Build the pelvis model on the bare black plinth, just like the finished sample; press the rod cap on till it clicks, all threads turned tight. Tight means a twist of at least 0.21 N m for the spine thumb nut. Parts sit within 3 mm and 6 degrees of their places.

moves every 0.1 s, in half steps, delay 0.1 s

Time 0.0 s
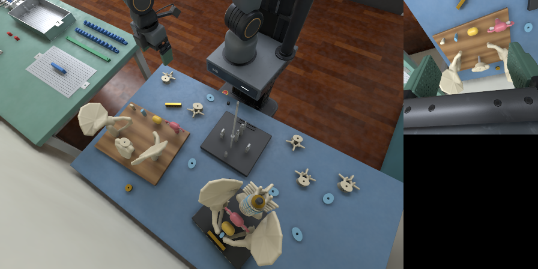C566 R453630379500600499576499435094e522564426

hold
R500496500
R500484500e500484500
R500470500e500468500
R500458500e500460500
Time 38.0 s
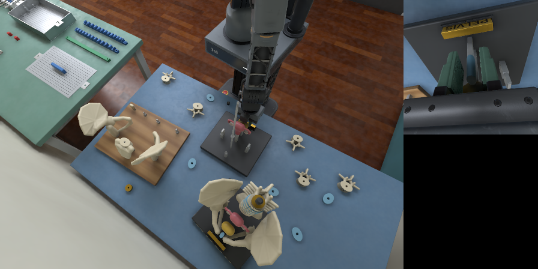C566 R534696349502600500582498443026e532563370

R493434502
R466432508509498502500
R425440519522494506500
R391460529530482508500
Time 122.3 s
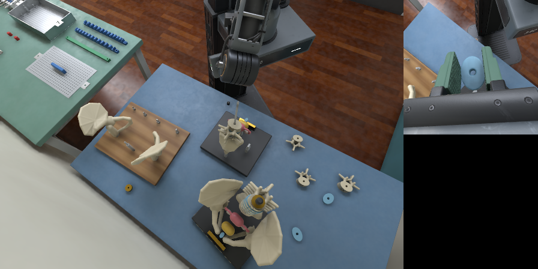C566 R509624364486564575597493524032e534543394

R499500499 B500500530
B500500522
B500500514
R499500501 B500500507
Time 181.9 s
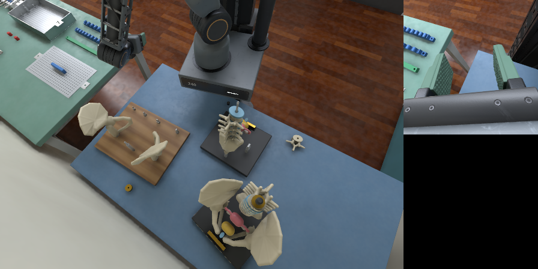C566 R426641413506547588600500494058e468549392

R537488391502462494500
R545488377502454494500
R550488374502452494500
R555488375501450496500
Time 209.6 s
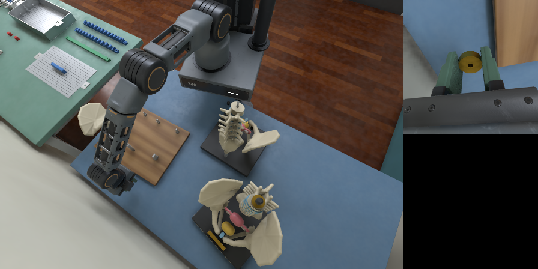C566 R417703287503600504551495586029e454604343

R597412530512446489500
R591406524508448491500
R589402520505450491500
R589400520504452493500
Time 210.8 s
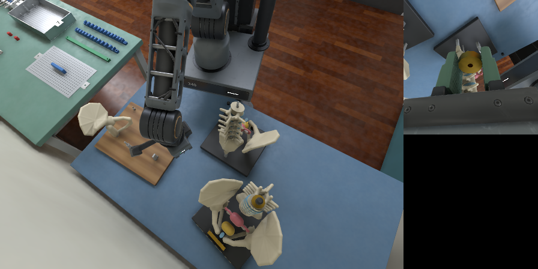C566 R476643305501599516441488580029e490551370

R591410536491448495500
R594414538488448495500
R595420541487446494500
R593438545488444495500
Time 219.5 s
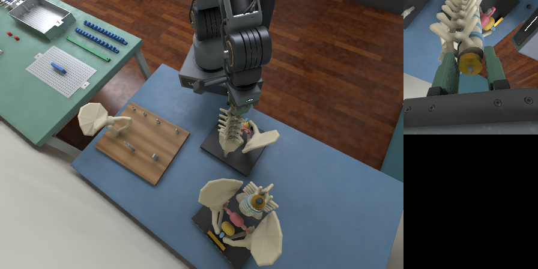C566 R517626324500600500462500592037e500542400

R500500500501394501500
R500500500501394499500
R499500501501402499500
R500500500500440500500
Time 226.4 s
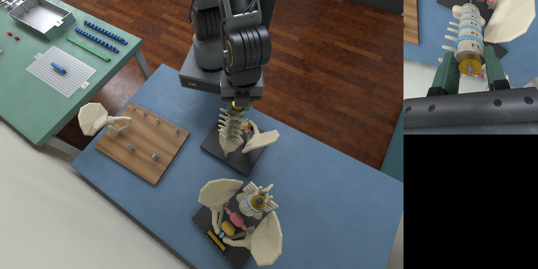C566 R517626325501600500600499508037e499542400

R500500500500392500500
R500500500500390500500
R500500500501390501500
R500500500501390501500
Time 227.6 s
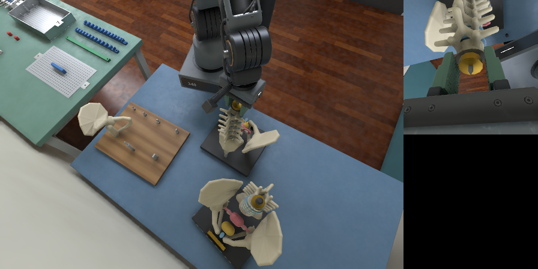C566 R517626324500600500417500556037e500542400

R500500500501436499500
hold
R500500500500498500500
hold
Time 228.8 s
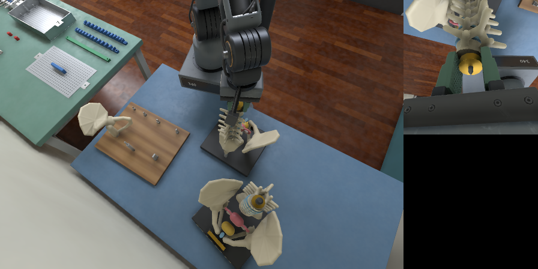C566 R517626324500600500401500511029e500542400

R501500501500586500500
R501500501499604501500
R501500501499610501500
R501498501500612500500
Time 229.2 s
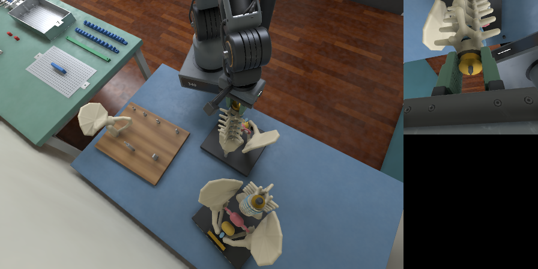C566 R517626324500600500426500567029e500542400

R501498501500610500500
R501498501500610500500
R501498501499610499500
R501498501497610500500
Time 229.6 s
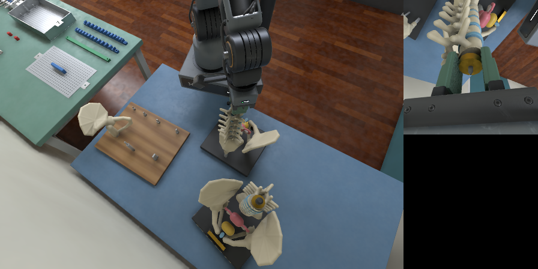C566 R517626324500600500499500600029e500542400

R501498501499610501500
R501498501500610500500
R501498501499612499500
R500498503499612499500
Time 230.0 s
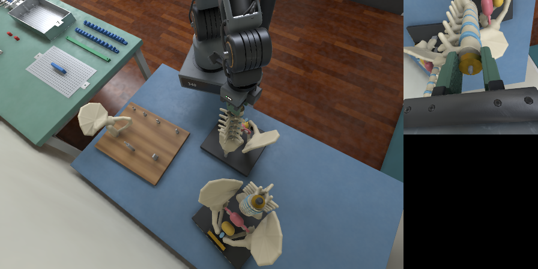C566 R517627324500600500573500568029e500542400

R500498503500610500500
R502498504500608500500
R503498503499610501500
R503498503499610501500
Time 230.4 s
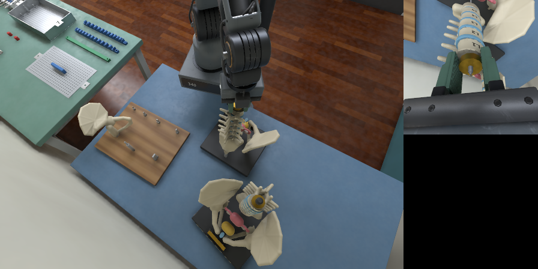C566 R517627324500600500600500493029e500542400

R503498503500610500500
R503498503500610500500
R503498503500608500500
R503498503500610500500
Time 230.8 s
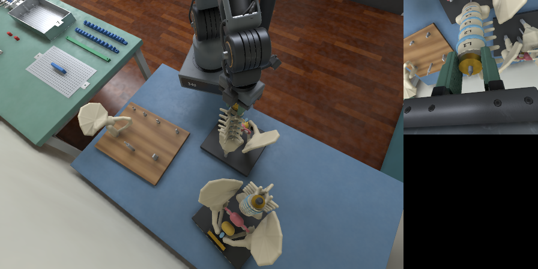C566 R516627324500600500563500422029e500542400

R503498503500610500500
R503498503499610499500
R503498503497610500500
R504498501499610501500
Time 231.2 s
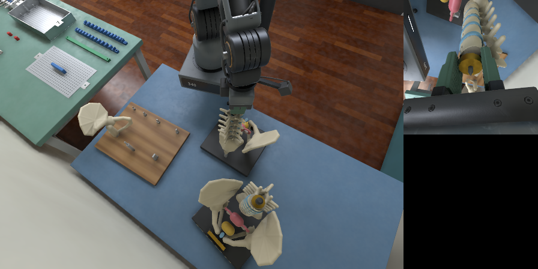C566 R516627324500600500485500401029e500542400

R504498501500608500500
R504498501499610499500
R503498500499602499500
R503498500499566499500
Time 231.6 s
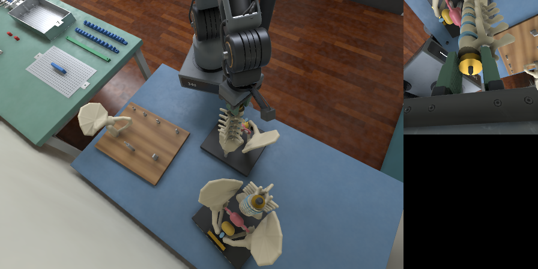C566 R516627324500600501418500442029e500542400

hold
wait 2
R503498500500500500510
R503498500500500500508
hold
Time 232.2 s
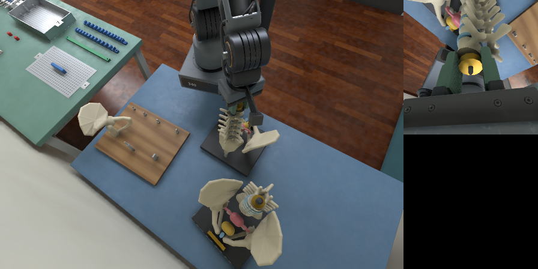C566 R517627324500600501409500459029e500542400

hold
R501498501
hold
R500500500500476500500
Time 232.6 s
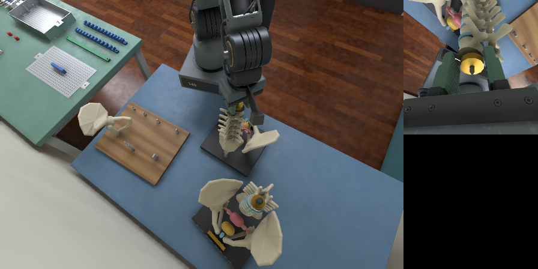C566 R517626324500600500409500459037e500542400

R500500500500432500500
R500500500500402500500
R500500500500392500500
R500500500500390500500
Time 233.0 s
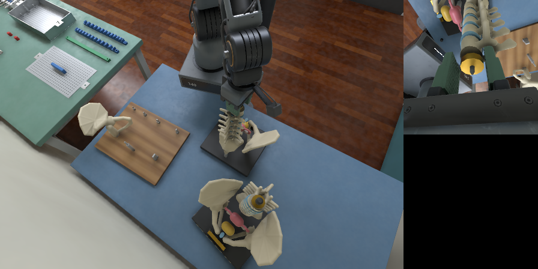C566 R517626324500600500443500418037e500542400

R500500500500392500500
R500500500500392500500
R499500499501392501500
R499500499501390501500
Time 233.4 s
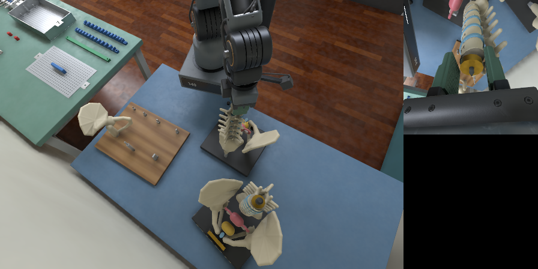C566 R517626324500600500531500405037e500542400

R500500500501390499500
R499500501501392499500
R499500501500392500500
R500500500500394500500
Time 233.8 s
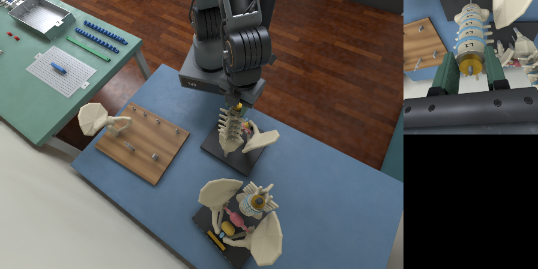C566 R517626324500600500586500449037e500542400

R500500500501392501500
R500500500501392501500
R500500500500392500500
R500500500501390499500
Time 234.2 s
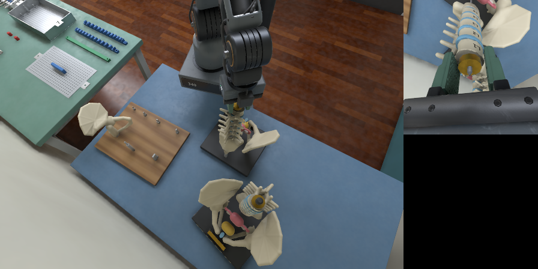C566 R517626324500600500596500528037e500542400

R500500500501390499500
R500500500500392500500
R500498500500392500500
R500498500500390500500
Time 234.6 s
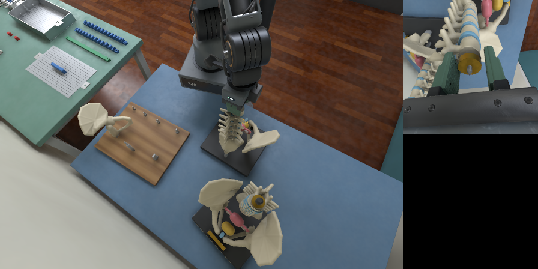C566 R517626325500600500545500589037e499542400

R500500500500392500500
R500500500500392500500
R500500500500392500500
R500500500501392501500
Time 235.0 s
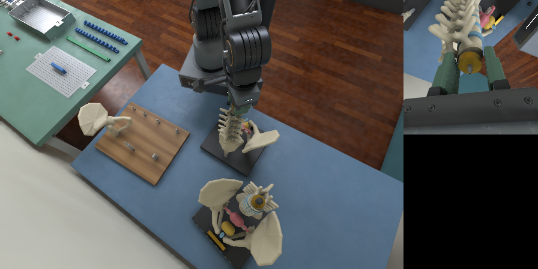C566 R517626324501600500464500593037e499542400

R500500500501392501500
R500500500500392500500
R500500500500392500500
R500500500500416500500
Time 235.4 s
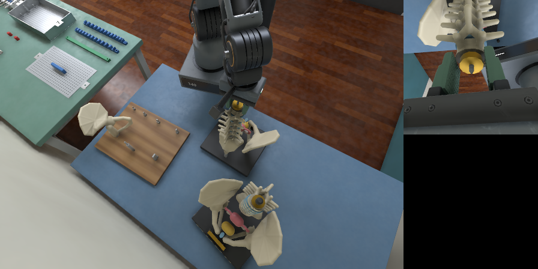C566 R517626324500600500407500537037e500542400

R499500499500460500500
hold
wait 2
R500500500500500500463
hold
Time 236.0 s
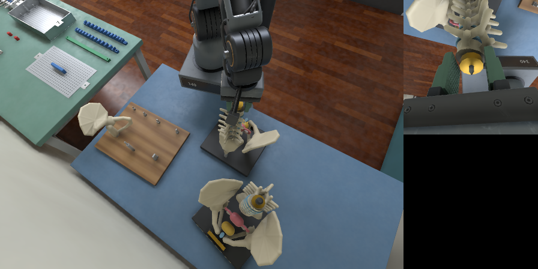C566 R517626324500600500401500510037e500542400

hold
hold
hold
hold
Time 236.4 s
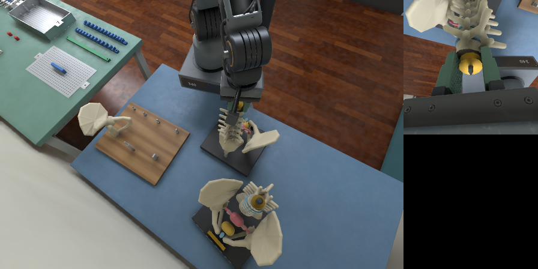C566 R517626324500600500401500510029e500542400

R501500501500524500500
R501500501500568500500
R501500501499600499500
R501500501499610499500
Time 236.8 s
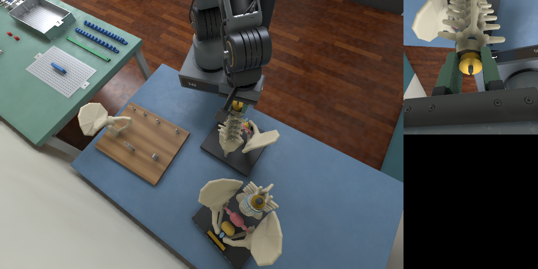C566 R517626324500600500409500542029e500542400

R501500501500610500500
R501500501500608500500
R501500501499610499500
R501500501499610499500
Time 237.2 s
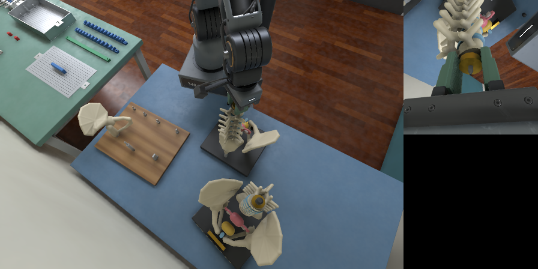C566 R517626324500600500469500595029e500542400

R501500501500608500500
R501498501500610500500
R501498501500610500500
R501498501499610499500
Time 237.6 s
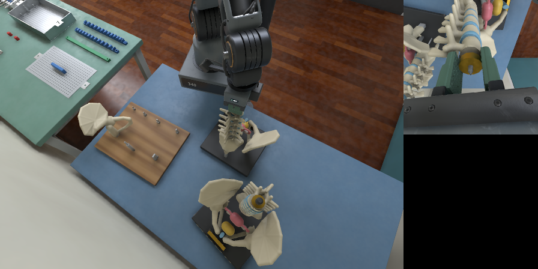C566 R517626324500600500549500587029e500542400

R501498501497610500500
R501498501499610501500
R501498501500608500500
R503498503500608500500
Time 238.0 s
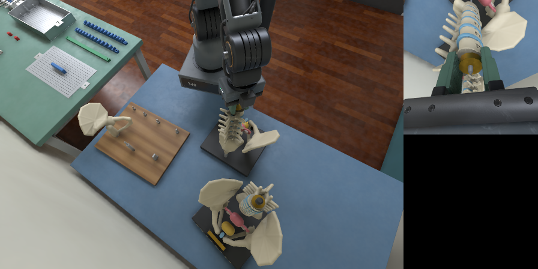C566 R517626324500600500597500523029e500542400

R503498503500608500500
R503498503499608501500
R503498503499610501500
R503498503500610500500
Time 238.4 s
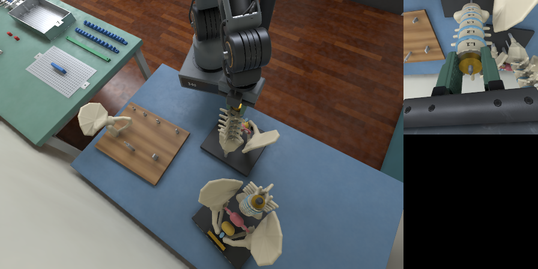C566 R516627324500600500583500444029e500542400

R503498503499608499500
R503498503499608499500
R503498503500608500500
R501498501500608500500
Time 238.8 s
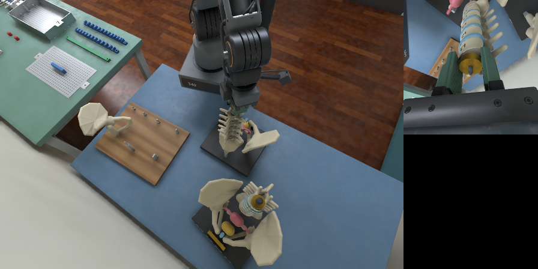C566 R517627324500600500516500401029e500542400

R501498501500610500500
R501498501500610500500
R501498501497610500500
R501498501499608501500
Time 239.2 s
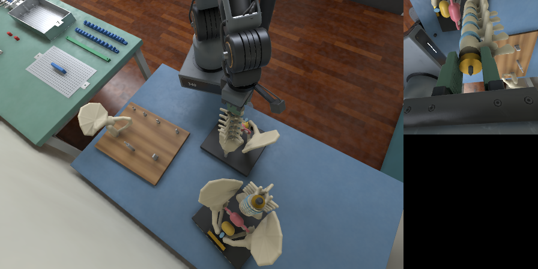C566 R517627324500600501439501421029e500542400

R501498501499584501500
R501498501500540500500
hold
hold
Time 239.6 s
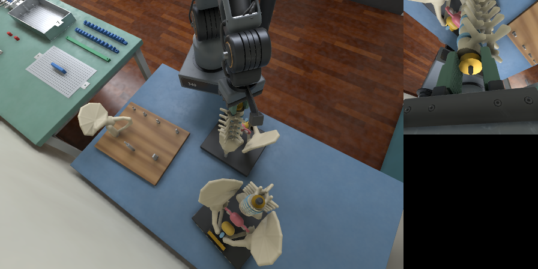C566 R517627324500600501409500459029e500542400

R501498501500500500510
R501498501500500500509
hold
hold
R501498501
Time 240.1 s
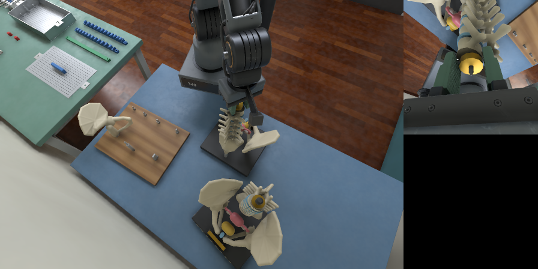C566 R517626324500600501409500460037e500542400

hold
R500500500500492500500
R500500500500454500500
R500500500500414500500
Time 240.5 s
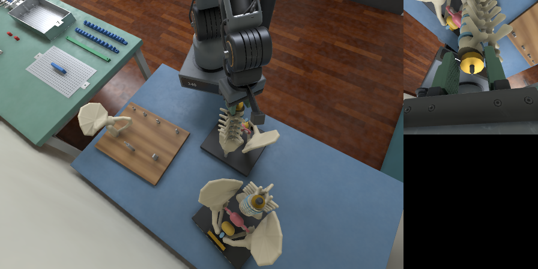C566 R517626324500600500415500447038e500542400

R500500500500394500500
R500500500500390500500
R500500500500390500500
R500500500501392499500
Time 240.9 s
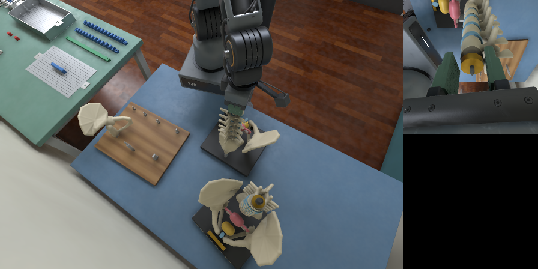C566 R517626324500600500471500404038e500542400

R500500500501392499500
R499500499500392500500
R500500500500392500500
R500500500501390501500
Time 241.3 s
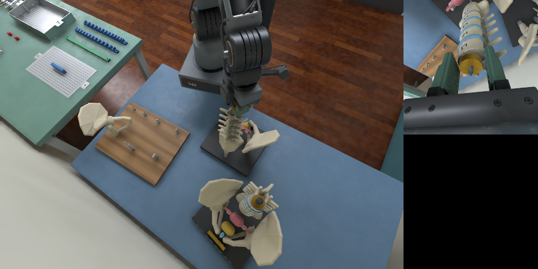C566 R517626324500600500558500419038e500542400

R500500500501390501500
R500500500500392500500
R499500501501392499500
R499500501501392499500
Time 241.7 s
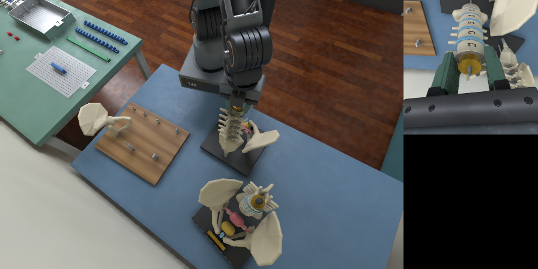C566 R517626324500600500598500478038e500542400

R499500499500392500500
R500500500500392500500
R500500500500392500500
R500500500500392500500
